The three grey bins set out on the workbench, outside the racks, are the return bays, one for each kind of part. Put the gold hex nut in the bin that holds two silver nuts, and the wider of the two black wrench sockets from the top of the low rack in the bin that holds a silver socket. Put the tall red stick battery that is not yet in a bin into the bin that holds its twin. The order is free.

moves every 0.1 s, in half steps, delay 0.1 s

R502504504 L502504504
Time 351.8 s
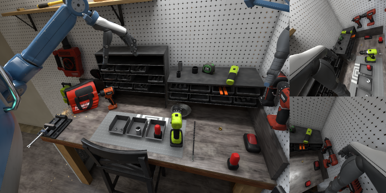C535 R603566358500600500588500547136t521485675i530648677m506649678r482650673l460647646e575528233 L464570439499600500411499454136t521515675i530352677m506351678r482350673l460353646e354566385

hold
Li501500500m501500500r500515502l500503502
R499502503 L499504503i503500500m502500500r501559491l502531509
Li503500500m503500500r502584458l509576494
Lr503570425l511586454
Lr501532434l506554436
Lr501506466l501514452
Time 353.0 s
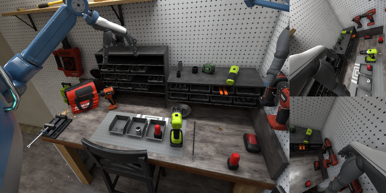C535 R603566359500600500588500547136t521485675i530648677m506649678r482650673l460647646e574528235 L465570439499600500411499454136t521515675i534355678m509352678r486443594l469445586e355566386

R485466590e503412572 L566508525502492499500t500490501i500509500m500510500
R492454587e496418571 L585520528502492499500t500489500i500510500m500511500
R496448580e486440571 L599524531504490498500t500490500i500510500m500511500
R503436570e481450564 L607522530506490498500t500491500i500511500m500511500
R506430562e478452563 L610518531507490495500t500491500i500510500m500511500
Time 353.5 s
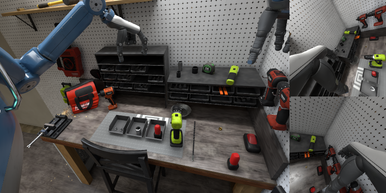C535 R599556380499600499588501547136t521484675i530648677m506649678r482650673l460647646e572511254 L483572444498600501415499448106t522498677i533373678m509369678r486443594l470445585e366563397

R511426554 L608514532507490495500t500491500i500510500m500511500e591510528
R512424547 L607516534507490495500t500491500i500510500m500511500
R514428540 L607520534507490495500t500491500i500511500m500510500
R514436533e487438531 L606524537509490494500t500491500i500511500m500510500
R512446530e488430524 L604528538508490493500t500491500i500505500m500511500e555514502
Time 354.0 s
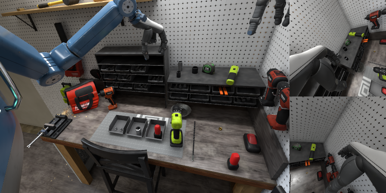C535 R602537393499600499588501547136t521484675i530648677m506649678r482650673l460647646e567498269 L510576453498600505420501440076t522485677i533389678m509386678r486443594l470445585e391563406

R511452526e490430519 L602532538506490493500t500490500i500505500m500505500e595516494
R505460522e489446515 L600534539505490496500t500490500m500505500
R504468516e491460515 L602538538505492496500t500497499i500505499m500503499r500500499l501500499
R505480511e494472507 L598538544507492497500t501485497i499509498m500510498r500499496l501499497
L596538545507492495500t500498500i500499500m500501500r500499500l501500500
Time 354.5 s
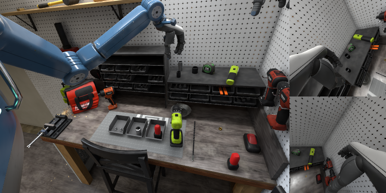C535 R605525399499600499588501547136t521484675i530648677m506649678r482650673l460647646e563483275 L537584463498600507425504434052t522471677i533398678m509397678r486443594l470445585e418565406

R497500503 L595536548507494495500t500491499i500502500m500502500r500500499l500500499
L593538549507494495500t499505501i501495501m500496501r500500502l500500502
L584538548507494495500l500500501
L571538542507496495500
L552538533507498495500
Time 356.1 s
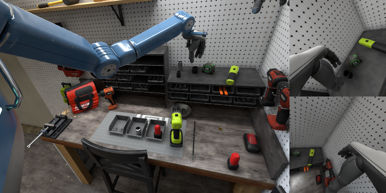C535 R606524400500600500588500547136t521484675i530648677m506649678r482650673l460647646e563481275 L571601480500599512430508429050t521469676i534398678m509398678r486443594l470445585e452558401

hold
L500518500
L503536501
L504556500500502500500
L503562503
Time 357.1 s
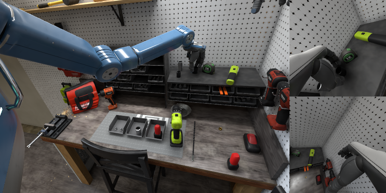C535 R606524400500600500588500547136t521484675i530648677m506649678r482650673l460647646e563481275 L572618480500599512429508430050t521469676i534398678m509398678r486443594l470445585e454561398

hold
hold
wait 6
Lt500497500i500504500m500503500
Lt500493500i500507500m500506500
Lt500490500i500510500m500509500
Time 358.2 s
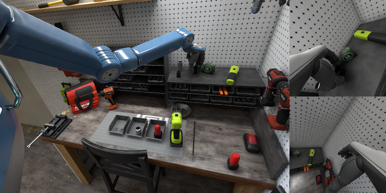C535 R605524400500600500588500547136t521484675i530648677m506649678r482650673l460647646e563481275 L572619480500599512429508430046t521468676i534400678m509400678r486443594l470445585e454561398

Lt500489500i500510500m500511500
Lt500490500i500505500m500510500
L496500502t500501500i500501500m501500500
Lt501488496i499507498m500504497r500500498l500500498
Lt503474491i498513496m499511494r500500496l501500496
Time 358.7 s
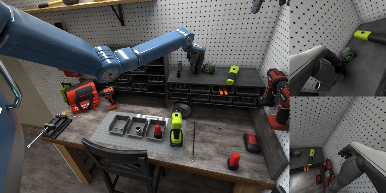C535 R605524400500600500588500547136t521484675i530648677m506649678r482650673l460647646e563481275 L572619480500599512429508430032t521461677i534408679m509408679r486443594l470445585e454561398

Lt504464487i497518494m499516493r500500496l501499496
L498500501t504466488r500500496l501499496
Lt504465488i497520494m500517494r500500496l501499496
Lr500499496
Lr500499496l500499497
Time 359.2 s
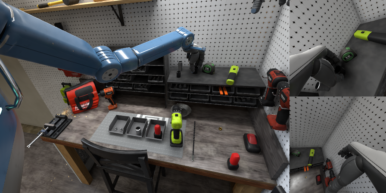C535 R605524400500600500588500547136t521484675i530648677m506649678r482650673l460647646e563481275 L572619480500599512429508430028t521458676i534409678m509409677r486443588l470443579e454561398

Li497519494m499517493r500499496l500499497
hold
L496492502r499499496l500499497
L496478500
L485464495
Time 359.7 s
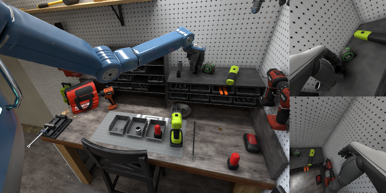C535 R606524400500600500588500547136t521484675i530648677m506649678r482650673l460647646e563481275 L572618480500599512429508430028t521458676i535409678m509409678r486441581l469442574e454561398

L468458485500496500500r500498499l500499499
L447462470500492500500
L428472449498490501500
L416482437498490501500
L416488426496490502500e414540490
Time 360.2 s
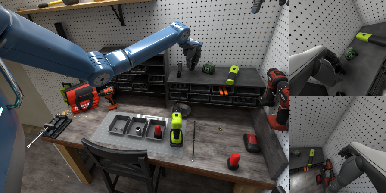C535 R606524400500600500588500547136t521484675i530648677m506649678r482650673l460647646e563481275 L563609474500599513433510427028t521458676i535409678m509409678r486440580l469440572e442567398

L418498421497490503500
L421508422497490503500
L418522425497490503500
L415534435496492506500
L411548445496492506500
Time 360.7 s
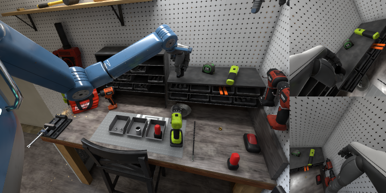C535 R605524400500600500588500547136t521484675i530648677m506649678r482650673l460647646e563481275 L540609452500599514440511420028t521459676i535409678m509409678r486440580l469440572e415580390

L409558457497492503500
L408566466497492503500
L411570473497494503500e415512472
L413572477497494503500e415508472
L413574482499494503500e417506467
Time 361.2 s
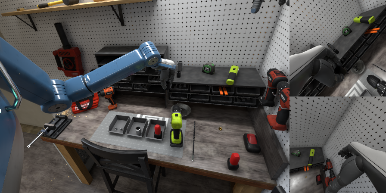C535 R605524400500600500588500547136t521484675i530648677m506649678r482650673l460647646e563481275 L519622443498599512445509417028t521459676i535409678m509409678r486440580l469440572e396584383

L412574484498494501500e420504461
L412574484498494501500e421500461
L412574486e424498462
L412574486501496502500e428496460
L412574484501496502500e431494459
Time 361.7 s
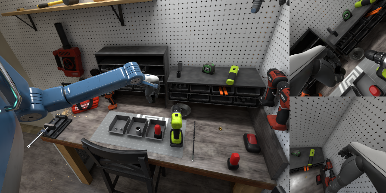C535 R605524399500600500588500547136t521484675i530648677m506649678r482650673l460647646e563481275 L496640438498599512449509414028t521459676i535409678m509409678r486440580l469440572e375585373

L413572483501494502500e433492456
L413570483
L414572481500496500500
L420570483500496500500
L430566483500496500500
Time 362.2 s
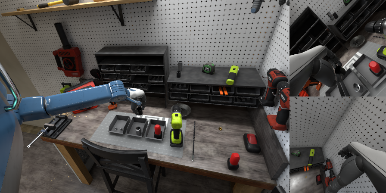C535 R605524399500600500588500547136t521484675i530648677m506649678r482650673l460647646e563481275 L473658434497599512452509413028t521459676i535409678m509409678r486440580l469440572e358583362

L448556489
L467550492499498503500
L484534498
L494518500
L499506503500500500500
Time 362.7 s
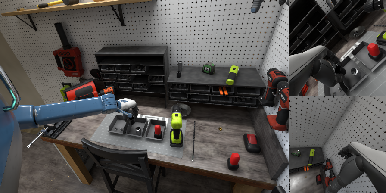C535 R605524399500600500588500547136t521484675i530648677m506649678r482650673l460647646e563481275 L461671430496599511454508412028t521459676i535410678m509409678r486440580l469440572e352583354

hold
hold
hold
hold
L503504501
L505506502
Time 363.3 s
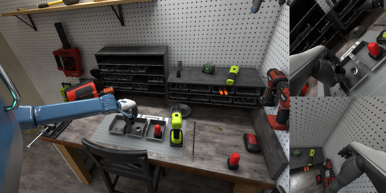C535 R605524399500600500588500547136t521484675i530648677m506649678r482650673l460647646e563481275 L461672430496599511454508412028t521459676i535410678m509409678r486440580l469440572e352583354

Le500498504
hold
R500504504 Lt505464487m499516493r499499499
hold
L501518502
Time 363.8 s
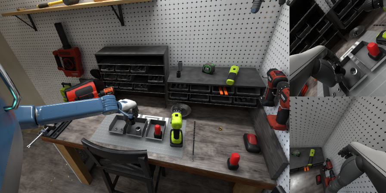C535 R605524400500600500588500547136t521484675i530648677m506649678r482650673l460647646e563481275 L462672430496599511454508412028t522459676i535409678m509409677r486439580l469440572e352583354

L502538504
L502558504
L504568505
L503566501
L501556502e518514491
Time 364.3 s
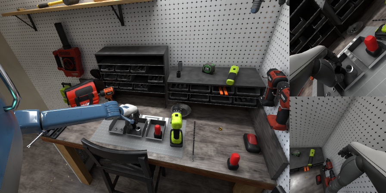C535 R605524399500600500588500547136t521484675i530648677m506649678r482650673l460647646e563481275 L462684431495599511454508412028t522459676i535409678m509409677r485439579l469440572e357586352

L501536502
L499524503
hold
hold
L498514501
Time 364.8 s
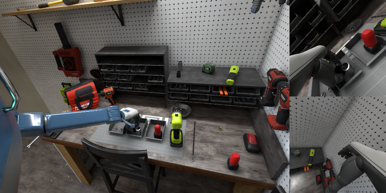C535 R605524399500600500588500547136t521484675i530648677m506649678r482650673l460647646e563481276 L462690431496599512454508412028t522458676i535409678m509409677r485439579l469440572e360588351

hold
Lt504470490i497516495m499514495
Lt502487497i499507498m500506498
Lt500501500i500499500m501500500
Lm500499500
hold
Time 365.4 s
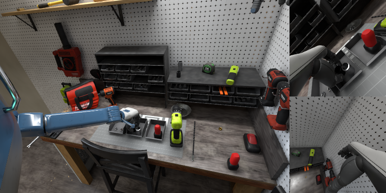C535 R605524399500600500588500547136t521484675i530648677m506649678r482650673l460647646e563481276 L462690431496599512454508412030t522459676i535408678m509408678r485439579l469440572e360588351

Lt500500499i500499500m500499500
Lt500502500i500498500m500498500
Lt500506500i500493500m500494500r500501502l500501502
Li499494500m500494500r500502506l501503504
Li499496500m500496500r500502505l501503508
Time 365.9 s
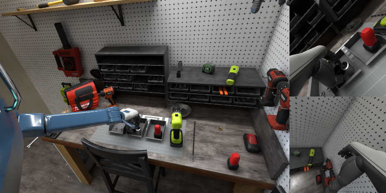C535 R605524399500600500588500547136t521484675i530648677m506649678r482650673l460647646e563481275 L462691431496599511454508412037t521463676i535405678m509405678r485439580l468441573e360588351

Lt500501500i499500499m500499500r500502509l501501504
Ll501500502
Lt500499500r500501507l501500502
Lr500500503
Lr500500503l500500502
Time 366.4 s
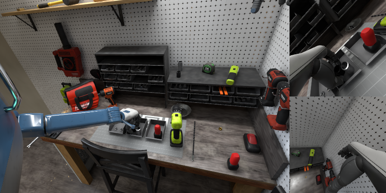C535 R605524399500600500588500547136t521484675i530648677m506649678r482650673l460647646e563481275 L462691431496599511454508412043t521466676i534402678m509401678r486443592l469443580e360588351

Ll500500502
L501488502l500500502
L501466502l501500502
L504440498500504500500
L509424494498508501500l501501501e464470528
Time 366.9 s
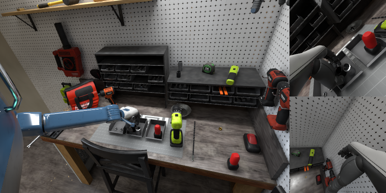C535 R605524400500600500588500547136t521484675i530648677m506649678r482650673l460647646e563481276 L462684430496599512453509412043t521466676i534401677m509401678r486443594l470444583e357586352

L524414484498510501500l500501501e468468537
L540410471498514501500
L554410458496516502500
L561414454496516502500
L566418450496518502500
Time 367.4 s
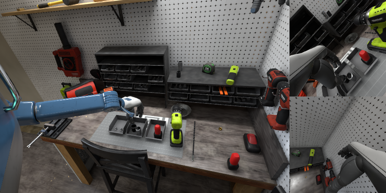C535 R605524399500600500588500547136t521484675i530648677m506649678r482650673l460647646e563481275 L471662423497599512444508417043t521466676i534401677m509401678r486443594l469445584e352581358

L569422446494518502500e519492542
L571424447494518500500e527494545
L573428445494520500500e534498542
L574432444496522502500e543504541
L576434443496522502500e551506540
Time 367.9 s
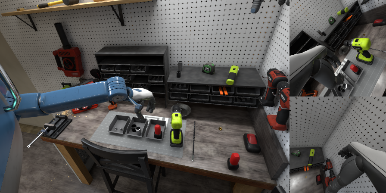C535 R605524400500600500588500547136t521484675i530648677m506649678r482650673l460647646e563481276 L491640407498599510430506429043t521466676i534401677m509401678r486443594l469445584e359580369

L582442441494524500500
L585450439494526500500
L592462439494528500500
L596474439494528500500
L601492442494528500500
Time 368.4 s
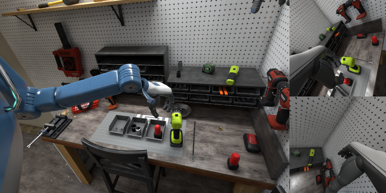C535 R605524399500600500588500547136t521484675i530648677m506649678r482650673l460647646e563481276 L511628393499600507417503444043t521466676i534401677m509401678r486443594l469445584e373583375

L602510443496528500500
L604524447495526498500
L603534450495524498500
L602542454495522498500
L601546457497522497500
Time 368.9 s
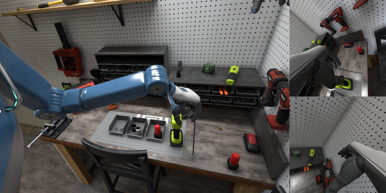C535 R605524400500600500588500547136t521484675i530648677m506649678r482650673l460647646e563481276 L537632378498600504407500465043t521466676i534401677m509401678r486443594l469445584e398588377

L600550459497520497500
L601552461497520497500
L602552463496518495500
L602550463496518495500
L600550464498518496500
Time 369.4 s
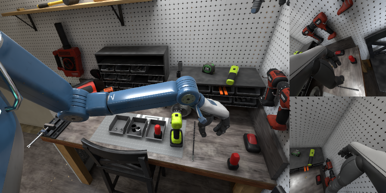C535 R605524400500600500588500547136t521484675i530648677m506649678r482650673l460647646e563481276 L563645367498600501402498482043t521466676i534401677m509401678r486443594l469445584e422590373

L600548466498518496500
L594548471498514494500
L581544476498510494500
L555542482498506496500
L537538489
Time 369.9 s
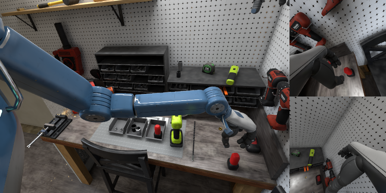C535 R606524400500600500588500547136t521484675i530648677m506649678r482650673l460647646e563481276 L588658359498600499400498495043t521465676i534401678m509401678r486443594l469445584e450587366

L517528495
L504512498502500495500
L497502499
hold
L500500500499500498500
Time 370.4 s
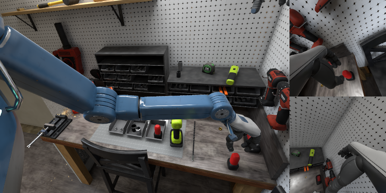C535 R605524400500600500588500547136t521484675i530648677m506649678r482650673l460647646e562481276 L590661358500600500400500496043t521466676i534401677m509401678r486443594l469445584e451587364

hold
L498508501
L497522499500502500500
L497540497
L497554497500502500500
L497560499
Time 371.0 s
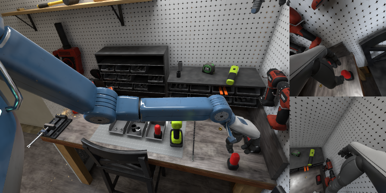C535 R605524400500600500588500547136t521484675i530648677m506649678r482650673l460647646e562481276 L590665357499600500400499497043t521466676i534401677m509401678r486443594l469445584e452587363

L496554502
L496544502
L496530502
L498518501
L499508503
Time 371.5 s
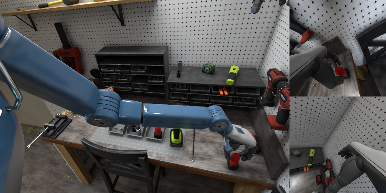C535 R605524400500600500588500547136t521484675i530648677m506649678r482650673l460647646e562481276 L590678357499600500400499497043t521466676i534401677m509401678r486443594l469445584e455587360

hold
hold
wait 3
L496500502
L494500500
hold
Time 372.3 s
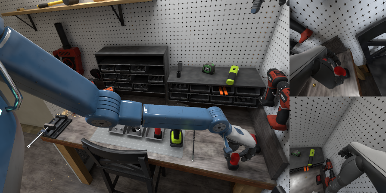C535 R605524400500600500588500547136t521484675i530648677m506649678r482650673l460647646e562481276 L590679357500600500400500497043t521466676i534401678m509401678r486443594l469445584e455587359

hold
hold
Lt500498500i500501500m500503500
Lt500495500i500504500m500506500
Lt500492500i500508500m500509500
Lt500490500i500510500m500505500
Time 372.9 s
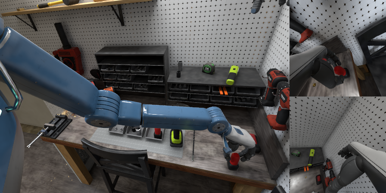C535 R605524400500600500588500547136t521484675i530648677m506649678r482650673l460647646e562481276 L589679357500600500400500497039t521464676i534403678m509404678r486443594l469445584e454587360

Lt500501500i500499500m500501499
Lt501492497i499500499m500504497r500500497l501500499
Lt502480493i498506497m499510495r500500496l501499496
Lt503472491i498512497m499514495r500500496
Li499511497m499514495r500500496l501499496
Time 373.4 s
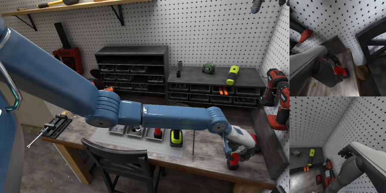C535 R605524400500600500588500547136t521484675i530648677m506649678r482650673l460647646e562481276 L589679357500600500400500497027t522457675i533408677m509408677r486443592l470444583e454587360

Lt502474492i499513497m500516495r500500496l501499497
Lt502473491i499514496r500499496l501499497
Lr500499496l500499497
Lr500499496l500499497
L498496501
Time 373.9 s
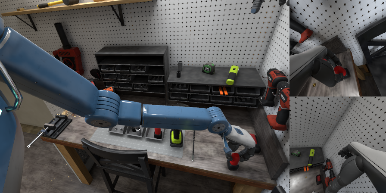C535 R605524400500600500588500547136t521484675i530648677m506649678r482650673l460647646e562481276 L589678357500600500400500497025t522456675i534409677m509409677r486442586l470442577e454587360

L498482501t501472491r500499496l500499497
L495464504
L487446512500498500500t502469489i497514496m499517493r500499497l500499498e477498524
L475432519500496500500t502468489r499498498
L461422531498494501500
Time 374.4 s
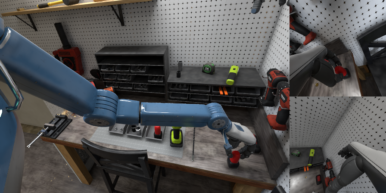C535 R606524400500600500588500547136t521484675i530648677m506649678r482650673l460647646e562481276 L588670358500600500400500496025t522456675i533409677m509410677r486441580l469441573e449588364

L447418541498494501500i498516495r499498499
L442418547498494501500
L438418549499492503500t505469489i497523493m499511497
L439418551499492503500
L439418551499494503500i496525492m500508498
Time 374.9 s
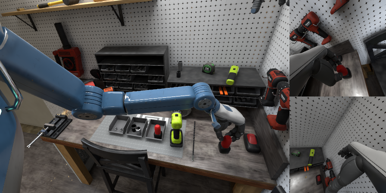C535 R605524400500600500588500547136t521484675i530648677m506649678r482650673l460647646e563481276 L575648369501600500401501489017t520451675i535406678m508420675r485439579l469440572e433587375

L440418550497494503500t505472490i496523493m500504499
L440418548498492505500t504475491i496520494m501502499
L438418549500492504500t504479493i496519495m500501500
L437420552499492503500t504483494i496518495m501499500
L433424553499492503500t503485495i497517495m500498501
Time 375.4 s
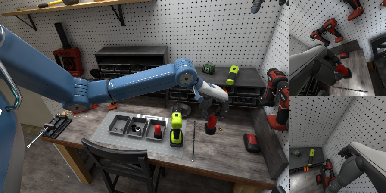C535 R605524400500600500588500547136t521484675i530648677m506649678r482650673l460647646e563481276 L561629380501600500401501483017t521451675i535406679m508420675r485439579l469440572e422584384

L429430553499492503500t503487496i497516495m501497501
L425434554499492503500i497518494
L419444556497492503500t503486496i496521494
L412456559497490503500t503484495i496521494m500499501
L406472562499490503500t503483494
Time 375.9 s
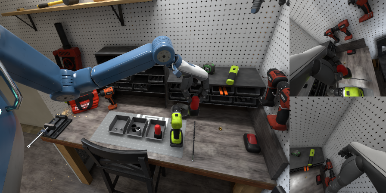C535 R605524400500600500588500547136t521484675i530648677m506649678r482650673l460647646e563481276 L541609396501600500403501475018t521452675i535406679m509420675r485439579l469440572e402575396

L404486561499490503500t504483495i496519495m500498502
L404504561499490503500t504484495i496517495m501497502
L404522563500490504500
L410538560499492503500t503486496i497517495m501496502
L420556558501492502500t503487496i497516495m500495502
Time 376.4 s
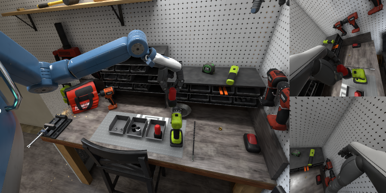C535 R605524400500600500588500547136t521484675i530648677m506649678r482650673l460647646e563481275 L517609411501600500406501466018t521452675i534406679m509420676r485439579l469440572e377566399

L430572556501492502500t503488497
L441584552501492502500
L452594547501494502500t503487496i497519494m501499500
L463602541501494502500t503484495m500502499
L470602534t504483495i497519494
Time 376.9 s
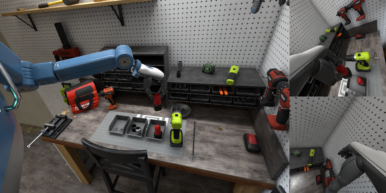C535 R605524400500600500588500547136t521484675i530648677m506649678r482650673l460647646e563481275 L501629424500600499408500461021t521454676i534407678m509416678r485439579l469440572e365565394

L481594523500496500500t504481494m500503499
L489580515t504480494i497519494
L495564509
L497546503
hold
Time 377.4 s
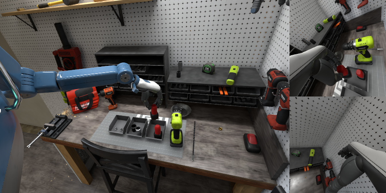C535 R605524400500600500588500547136t521484675i530648677m506649678r482650673l460647646e563481275 L498648429499600499409499459020t521454676i534408678m509416677r485439579l469440572e366569390

L500508500502500499500t505481494m500502500
L501502502
hold
L499504503499498498500t504482495i497518495m500501500
L497510503501492497500t504483495i497517495
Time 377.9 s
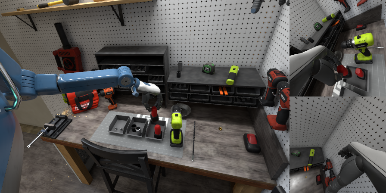C535 R605524400500600500588500547136t521484675i530648677m506649678r482650673l460647646e563481275 L498651429500600500409500459020t521454676i534408678m509417678r485439579l469440572e366570389

L493518505500484496500t504484495i497516495m500500499
L490524506500478494500t504485496i497515496
L490532508501474493500m500499500
L491548510502474495500t504483495i497518494m500501500
L492566507500480496500
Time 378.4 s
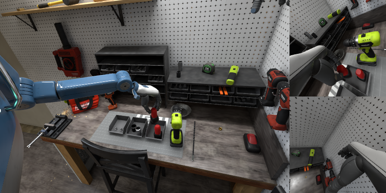C535 R605524400500600500588500547136t521484675i530648677m506649678r482650673l460647646e563481275 L496655430504600500416503446021t521454676i534407679m509416677r485439579l469440572e366577380

L496576506501490497500
L499576503
L499566503
L499548503
L500530500
